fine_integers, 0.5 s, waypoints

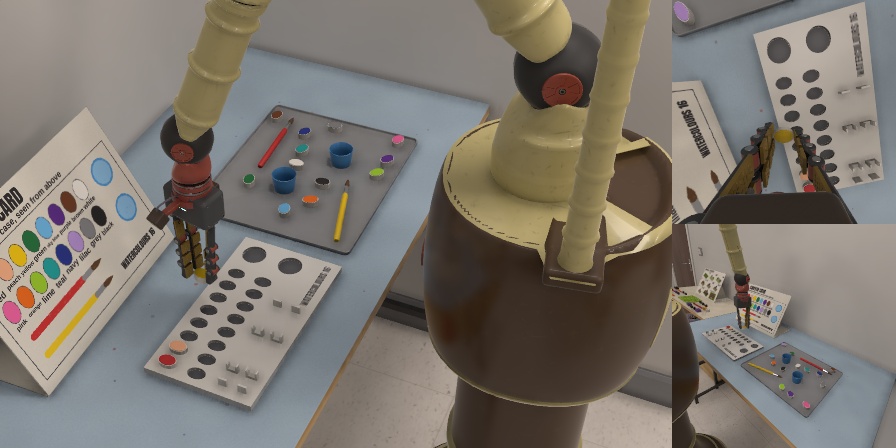R 579 66 90, 0 -1 -100, -92 38 -1, 30. Base. Camera 63 1256 1284, 17 -74 -65, -97 -23 1
57854,6584,9021,17408,-26114,170,3011,0,0,0

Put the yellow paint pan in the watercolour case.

57507,15755,5821,19955,-24285,79,2624,4,-16,1
